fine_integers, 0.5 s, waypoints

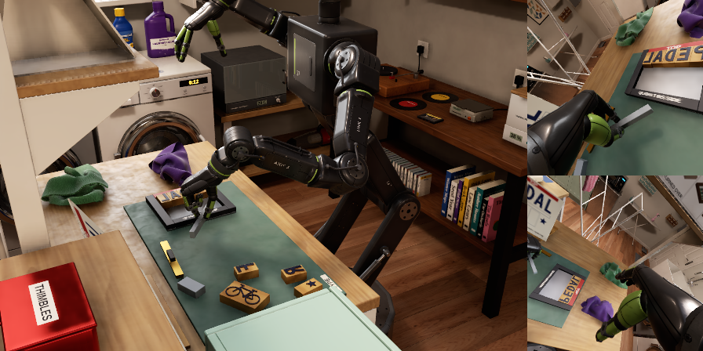R 424 52 398, 0 0 -100, 100 0 0, 96, tips 15 -12 123, 21 106 124, 4 106 125, -13 107 122, -28 104 102. L 529 357 88, 0 2 -100, -87 49 0, 1, tips 15 -34 124, 16 -56 126, 6 -44 66, -10 -40 59, -21 -40 53. Base. Camera 790 1551 788, -30 -84 -44, -94 34 -2
42443,5196,39806,-22212,-22209,49,9600,1494,-1204,12306,2112,10564,12424,394,10632,12533,-1255,10667,12163,-2816,10435,10223,52892,35710,8823,-15721,27048,202,73,1490,-3413,12449,1614,-5615,12603,640,-4356,6558,-958,-3988,5872,-2100,-3953,5313,0,0,0

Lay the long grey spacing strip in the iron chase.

42449,5197,39801,-22211,-22209,44,9600,1492,-1200,12307,2112,10562,12425,393,10631,12533,-1256,10666,12164,-2816,10434,10224,51975,23218,7832,-5447,30864,-43,0,1616,-4431,12141,1738,-4616,12310,643,-4467,6306,-1009,-4127,5692,-2114,-4101,5147,10,-6,-3
